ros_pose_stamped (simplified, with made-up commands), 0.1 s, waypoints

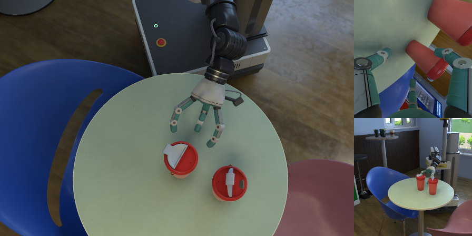R 255 667 770, 54 65 -54, 35 41 84, 100, tips 0 -58 146, 50 29 146, -50 28 146. Camera 370 913 1636, -9 -33 -94, -96 28 -1
pose: {position: {x: 0.2550, y: 0.6673, z: 0.7701}, orientation: {x: 0.300, y: 0.825, z: 0.450, w: 0.163}}
gripper: {position: 0.0997}
thumb: {thumb_x: 0.0000, thumb_y: -0.0579, thumb_z: 0.1465}
index: {index_x: 0.0500, index_y: 0.0292, index_z: 0.1461}
middle: {middle_x: -0.0503, middle_y: 0.0285, middle_z: 0.1462}

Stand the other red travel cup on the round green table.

pose: {position: {x: 0.2549, y: 0.6671, z: 0.8151}, orientation: {x: 0.299, y: 0.825, z: 0.452, w: 0.162}}
gripper: {position: 0.0999}
thumb: {thumb_x: 0.0000, thumb_y: -0.0576, thumb_z: 0.1465}
index: {index_x: 0.0502, index_y: 0.0295, index_z: 0.1460}
middle: {middle_x: -0.0507, middle_y: 0.0286, middle_z: 0.1461}
